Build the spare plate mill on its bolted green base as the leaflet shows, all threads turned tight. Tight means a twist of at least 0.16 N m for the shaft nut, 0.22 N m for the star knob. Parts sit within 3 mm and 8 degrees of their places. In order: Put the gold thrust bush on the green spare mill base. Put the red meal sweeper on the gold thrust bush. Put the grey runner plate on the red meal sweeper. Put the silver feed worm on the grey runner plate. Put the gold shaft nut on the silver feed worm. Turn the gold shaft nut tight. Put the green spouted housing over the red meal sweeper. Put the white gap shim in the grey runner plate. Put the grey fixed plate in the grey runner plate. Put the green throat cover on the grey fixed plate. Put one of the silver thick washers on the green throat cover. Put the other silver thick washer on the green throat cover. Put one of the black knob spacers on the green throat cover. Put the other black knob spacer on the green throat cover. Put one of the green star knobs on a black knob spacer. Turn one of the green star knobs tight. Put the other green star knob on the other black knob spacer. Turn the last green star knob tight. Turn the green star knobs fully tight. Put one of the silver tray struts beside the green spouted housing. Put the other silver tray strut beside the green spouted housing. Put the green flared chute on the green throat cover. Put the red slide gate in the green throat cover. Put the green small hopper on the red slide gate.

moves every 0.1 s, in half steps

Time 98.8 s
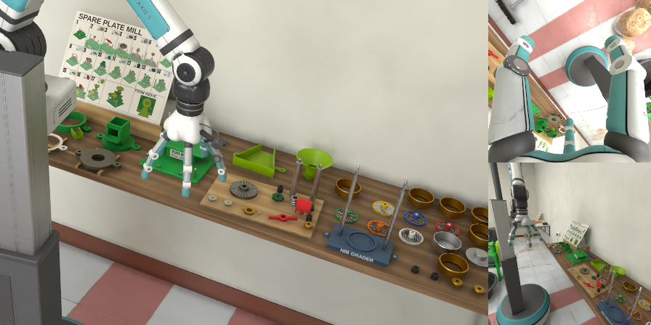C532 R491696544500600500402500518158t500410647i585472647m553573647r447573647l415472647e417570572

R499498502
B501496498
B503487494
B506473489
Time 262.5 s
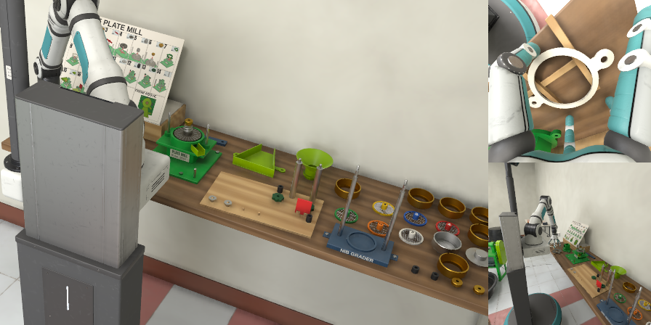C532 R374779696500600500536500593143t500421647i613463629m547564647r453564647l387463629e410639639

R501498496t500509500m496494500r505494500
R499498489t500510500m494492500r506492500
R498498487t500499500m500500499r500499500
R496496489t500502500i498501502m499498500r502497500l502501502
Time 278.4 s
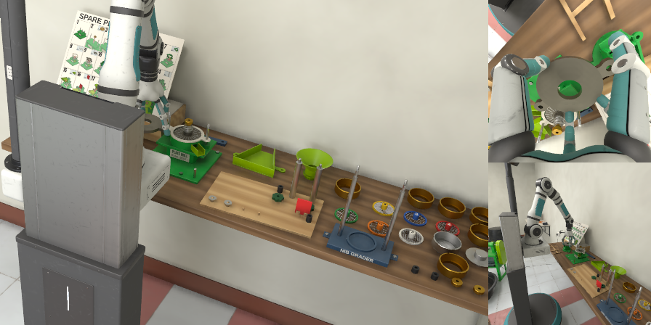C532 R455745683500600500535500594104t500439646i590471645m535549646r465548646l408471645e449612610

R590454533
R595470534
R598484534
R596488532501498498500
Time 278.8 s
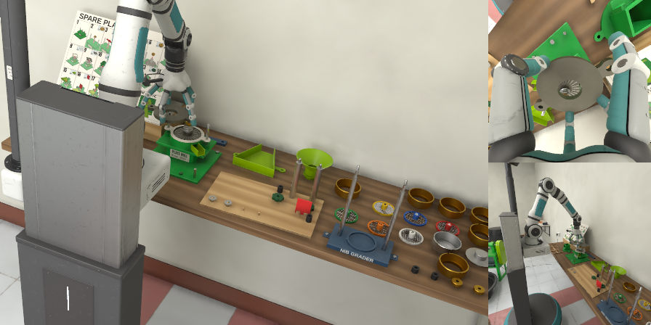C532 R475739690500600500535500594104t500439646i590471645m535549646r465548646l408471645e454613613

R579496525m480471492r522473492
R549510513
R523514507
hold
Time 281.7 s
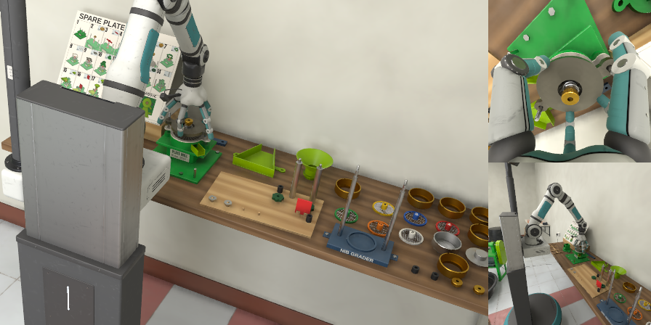C532 R487754695501600500535500594104t500439646i590471645m535548646r466548646l408471645e462620625

R501520496
R501506496
hold
hold
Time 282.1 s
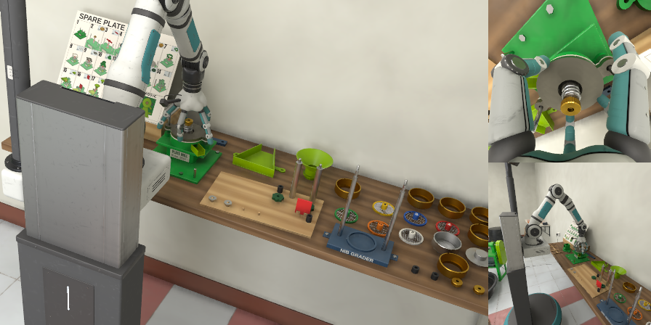C532 R487757694501600500535499594104t500439646i590471645m535548646r466548646l408471645e462621627

hold
R501498498t500518498m488485498r511486498
R500494497t500499500m500500501r500500501
R494470498m500501500r500501500
R484442500
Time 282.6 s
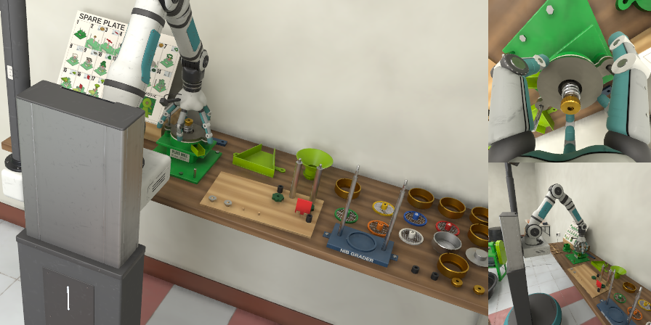C532 R487755695501600500536499593106t500438647i590471645m536549647r466549647l408471645e462621626

R456426505t500499500i503499499m501501500r499501500l497499499
R428428510t500495500i512496494m503504500r496504500l488496493
R411432511t500496500i513496492r496504500l488496492
R411436511i515495489
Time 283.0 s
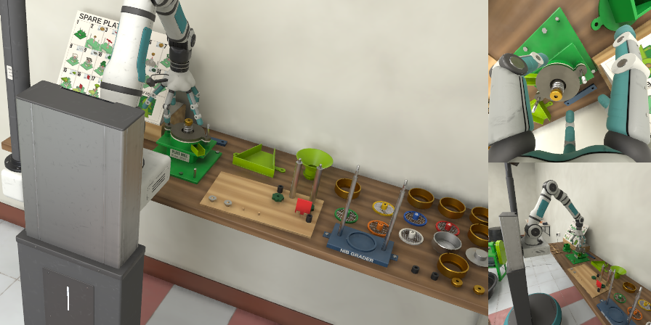C532 R473740697501600501536499593112t500435647i599468640m538552647r463552647l399467639e454615618

R426446510i512496490r498502500l490496491
R447460507i510497492l489496490
R473478503
hold
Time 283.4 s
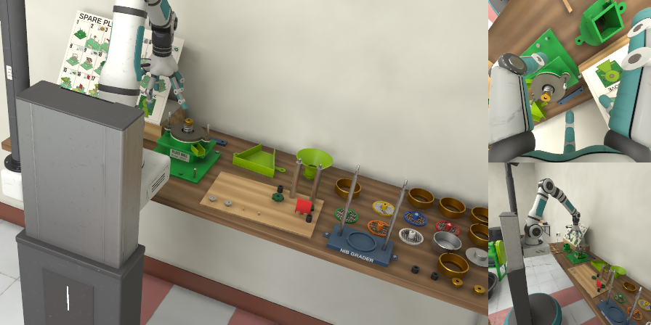C532 R461732699501600500536499593115t500434646i612464630m538553647r462553647l393465635e450613614

Rl493498494
Rl493498494
Rl499500499
Rt500496501i497501503m503503501r498503501l504501504
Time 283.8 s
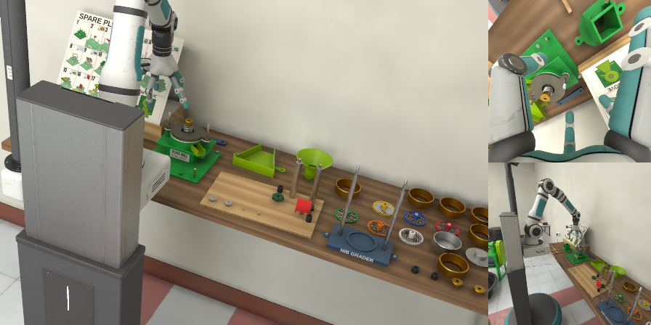C532 R461732699501600500536499593115t500434646i612463629m538553647r462553647l388464630e450613614

Rt500488502i488504510m507510502r493509502l513504510
Rt500484502i479507515m511516501r489515501l520506513
Rt500481499i477508514m511516499r488515499l521507512
Rt500487498i483506509r492510498
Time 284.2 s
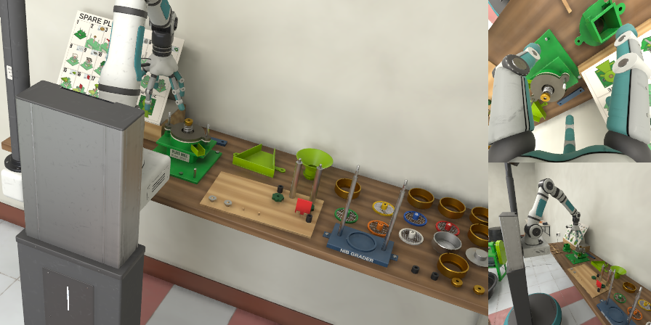C532 R461732699501600500536499593151t500417648i595469643m549568648r451568648l408470645e450613614

Ri491503504m504505499
hold
hold
R491504498t500505500i498500500m499498500r501499500l502501500
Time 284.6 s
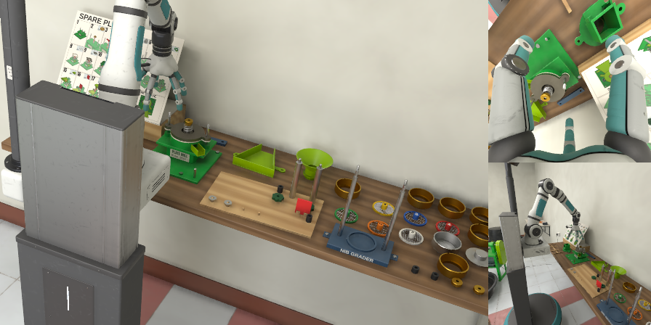C532 R461732699501600500536499593158t500410646i586472647m553573647r447572647l414472647e450613614

R482510500t500508500i494501500m497495500r503496500l505502500
R476512500t500511500i492502500m495493500r505493500l508503500
R476512500t500510500i490503500m494492500r506492500l509503500
R477512499t500508500i490504500m494492500r506492500l510503500
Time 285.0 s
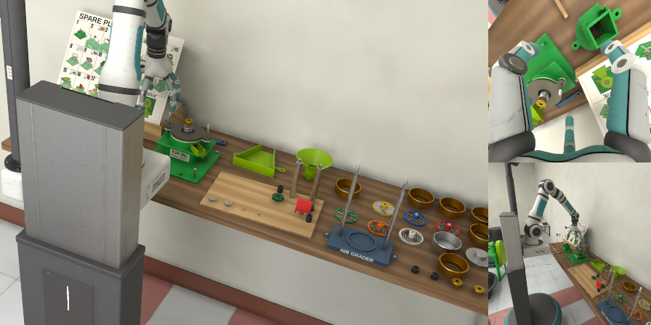C532 R456735700501600500536499593144t500422647i577475647m548566647r452565647l423475647e449614616

R479512500t500506500i490504500m494492500r506492500l510503500
R477510502t500504500i490504500m494492500r506491500l510503500
R477510502t500504500i490503500m494492500r506491500l510503500
R477512502t500505500i489503500m494492500r507491500l510503500
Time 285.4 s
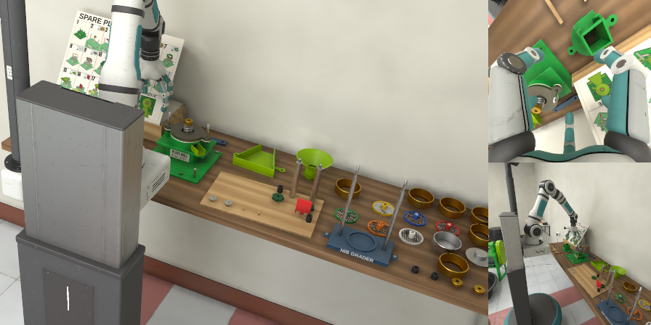C532 R451737700501600500536499593123t500429647i565479647m541556647r460555647l435479647e448615618

R476512500t500507500i489503500m494492500r507491500l510503500
R477512502t500508500i489503500m494491500r507491500l511503500
R477512502t500508500i489504500m493491500r507491500l511504500
R477512502t500508500i489504500m493491500r507491500l511504500
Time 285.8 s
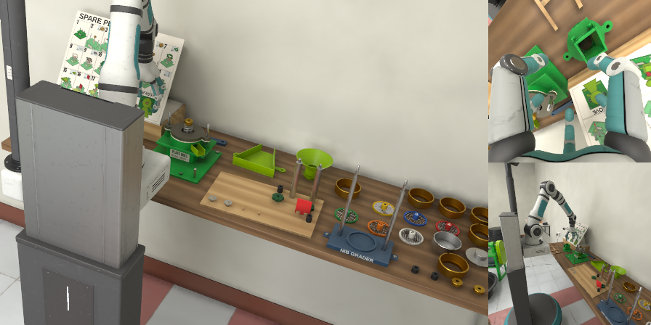C532 R446740701501600500536499593100t500438647i552483647m534546647r468544647l447483647e446616620

R476512500t500508500i495502500m493491500r503496500l505502500
R476512500t500508500i495502500m497496500r503496500l505501500
R477512502t500509500m498496500r502497500l504501500
R479512500t500501499i498501499m498498499r501498499l502501499
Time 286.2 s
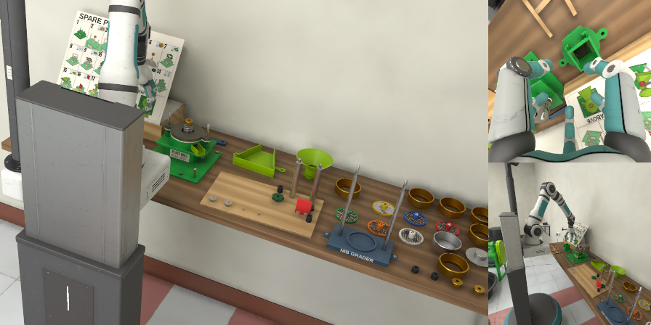C532 R441743702501600500536499593083t500448647i545485647m528539647r472539647l454485647e444617622

R477512502t500509498i486504496m491488496r509488496l514505496
R476512500t500502500i499500500m499499500r501499500l501501500
R477512502t500504501
R477512502t500501501
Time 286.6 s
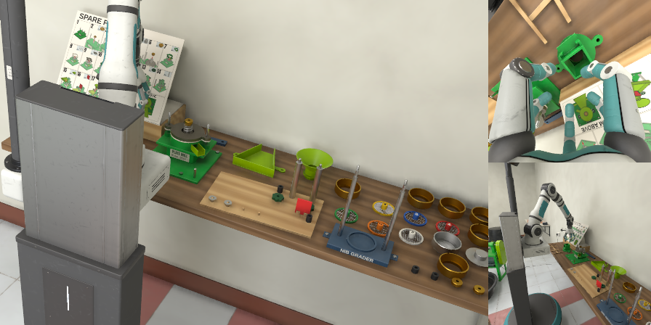C532 R436747703501600500536499593073t500452646i541487646m525534646r475535646l459487646e442618625

R477512502
R477512502r499501500
R479512500m501501500
R484514500
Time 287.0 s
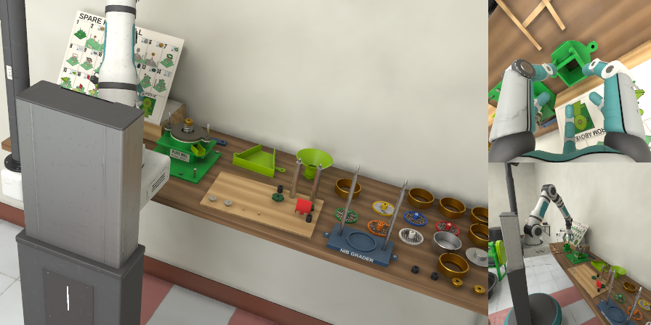C532 R431750704501600500536499593075t500454647i543486647m526537647r473537647l456486647e440620627

R493514499
R498512499
R500510497
R500506497
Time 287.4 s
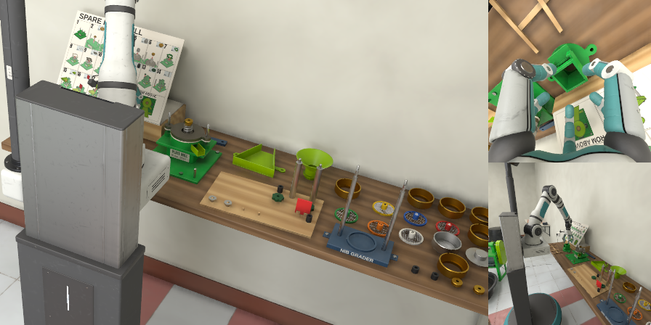C532 R430753704501600500536499593076t500454647i543486647m527537647r473537647l456486647e440621629

R500502497
hold
hold
R500514497
R498530499499500502500
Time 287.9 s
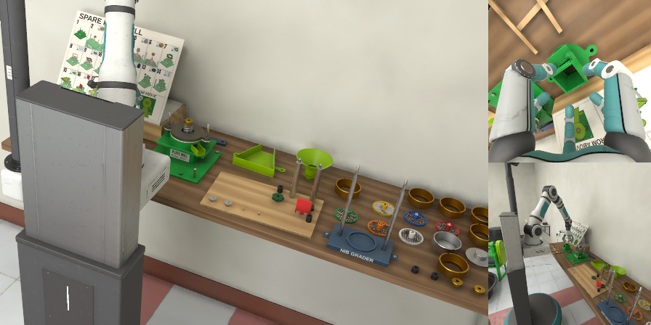C532 R429754704501600500536499593076t500454647i543486647m527537647r473537647l456486647e439622630

R498536499
R500532500
R501526498
R501518496
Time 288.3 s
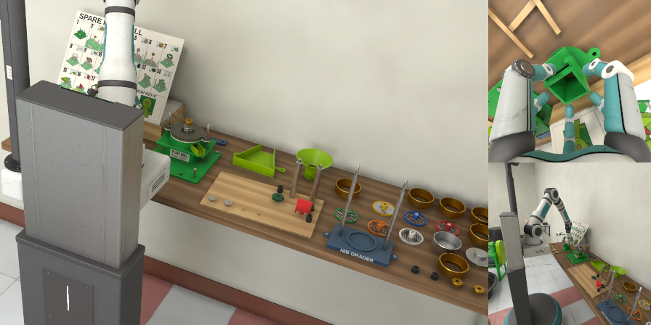C532 R429762704500600499536500593076t500454647i543486647m527537647r473537647l456486647e439625635

R501508498
hold
hold
Rt500502500i498501500m499498500r501498500l502500500
Rt500505500i495502500m497495500r503496500l505501500
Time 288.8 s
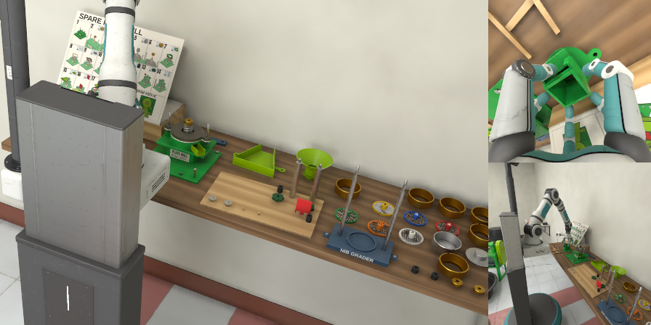C532 R429763704500600500536500593074t500455647i543486647m527536647r473536647l457486647e439626636

Rt500505500r503496500
Rt500505500i495502500m496496500r503496500l505502500
Rt500505500i495501500m496496500r503496500l505502500
Rt500505500i495501500m496496500r503496500l505502500
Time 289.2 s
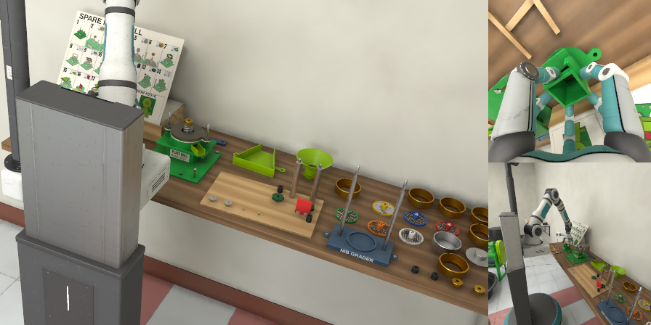C532 R429763704500600500536500593062t500461647i537488647m522531647r477531647l463488647e439626636

Rt500505500i495501500m497495500r503496500l505501500
Rt500500499i495502500m500499500r500499500l505501500
Rt500499500i500500499l502500500
Rt500510497i489504496m493489495r507489496l511504496
Rt500519493i478507490m486479489r514480490l522507490
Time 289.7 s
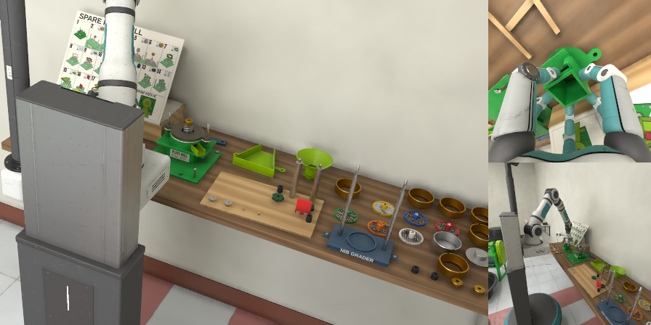C532 R429763704500600500536500593057t500462647i534489646m520530646r479530647l467489647e439626636

Rt500525490i470510485m481473484r519474485l530510485
Rm484474486r516475486l529509485
Ri471508485m488475487r512475487
Rt500523490m491474487r509475488
Rr508475488
hold
R501494496m492473488r507474488l529508485
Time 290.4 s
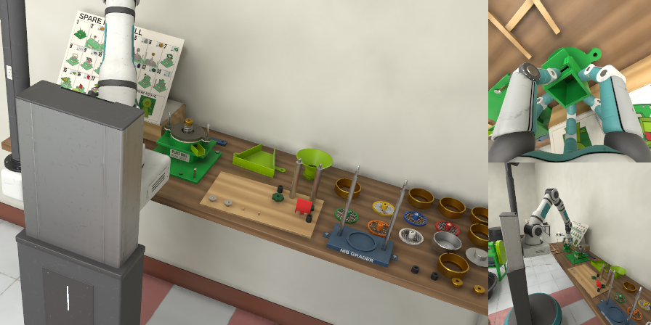C532 R429763704500600499536500593052t500463646i533490646m515529645r484529645l467490646e439626636

R501476496
R503454497m493473488r506474488
R508428497
R517410496i471508485m495473488r505474488
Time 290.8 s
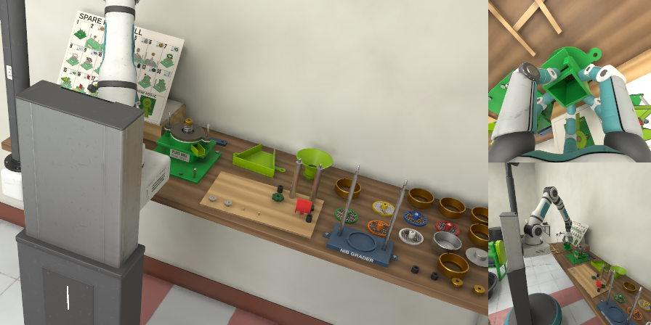C532 R429755704500600500536500593052t500463646i533489646m516528645r484528645l467490646e440622631

R532400493
R548402491
R564412489m496473488r504474488l529509484
R576420489
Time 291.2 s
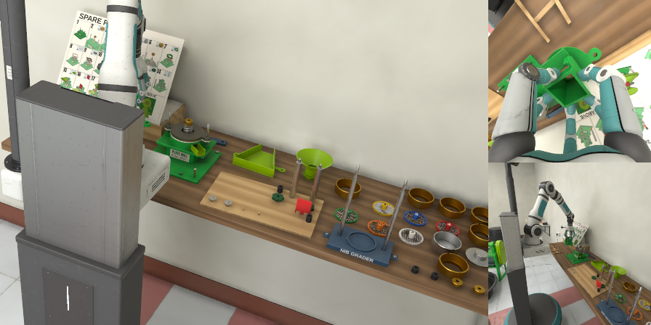C532 R439736703500600500536500593052t500462647i533489646m516528645r484528645l467489646e444615619

R581424488m497472488r503473489
R583428487
R585450486i470509485m498472489r501473489
R591472486
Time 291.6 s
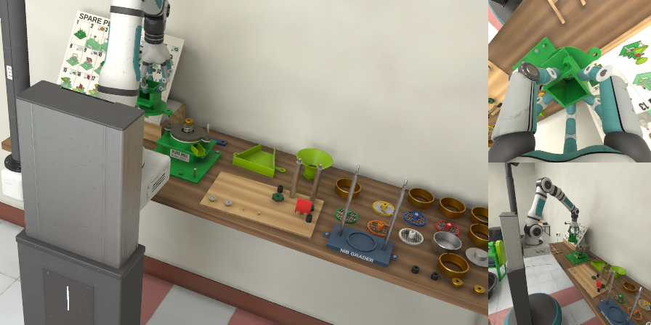C532 R456722700500600500536500593052t500462647i533489646m516527645r484528645l467489646e449612610

R600488485
R604492484i470510484m499472489r500473489l529510484
R602496482
R595498484m500472489r499473490
